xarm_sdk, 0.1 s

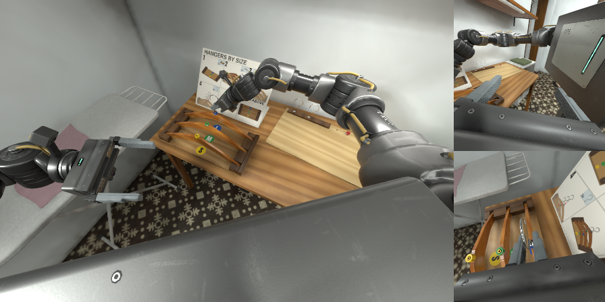R 663 -84 170, 47 53 -70, 75 -66 0, 14. L 299 131 347, -20 -97 -12, -98 21 -6, 110. Base. Camera 118 -16 644, 52 -12 -84, -22 -97 0
right.set_servo_cartesian([662.8, -83.8, 170.2, -179.8, -45.2, 48.2])
right.set_gripper_position(111)
left.set_servo_cartesian([299.2, 130.8, 346.8, -153.8, -82.1, -128.3])
left.set_gripper_position(850)
base.move(0.0, 0.0, 0.0)

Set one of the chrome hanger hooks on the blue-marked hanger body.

right.set_servo_cartesian([663.0, -83.7, 171.1, -180.1, -44.7, 48.4])
